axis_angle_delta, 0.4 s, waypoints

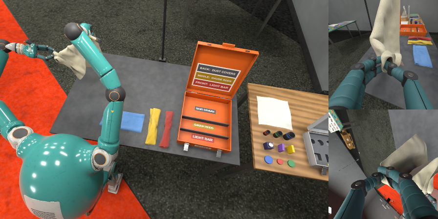R 651 -22 490, 74 23 -64, -68 25 -69, 0, tips 0 -2 145, 12 -4 144, -12 5 147. L 605 243 327, 35 -84 -41, -94 -32 -15, 0, tips 0 6 145, 12 -5 147, -12 -4 146. Base. Camera -51 -524 1124, 46 4 -89, 18 -98 5

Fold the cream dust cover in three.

right position: 0.0 0.0 0.0; rotation: -0.99 0.11 0.08 0.1; thumb: 0.0 2.7 -1.8; index: 0.0 -1.6 -1.1; middle: 0.0 -2.6 -1.4
left position: 0.0 0.0 0.0; thumb: 0.0 -2.9 -1.9; index: 0.0 2.5 -1.4; middle: 0.0 2.1 -1.2
base: 0.0 0.0 0.0
